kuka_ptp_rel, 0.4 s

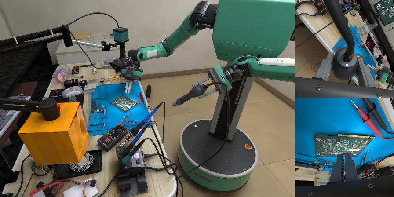R joints -28 40 28 121 56 -65 -13, 437 -493 60, 60 15 -78, -23 97 0, 4. L joints 90 19 -114 132 6 -64 -37, 445 -98 205, 60 -65 -46, -28 -71 64, 44. Torso joints 616. Camera 1113 81 626, -69 -45 -57, -54 84 0

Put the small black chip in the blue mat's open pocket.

R: PTP_REL {A1 8.33, A2 -10.32, A3 -8.36, A4 7.86, A5 -28.79, A6 -11.44, A7 27.11}
R: GRIP(0.0)
L: PTP_REL {A1 0.85, A2 1.15, A3 -0.87, A4 1.02, A5 -0.36, A6 0.48, A7 0.43}
L: GRIP(34.2)
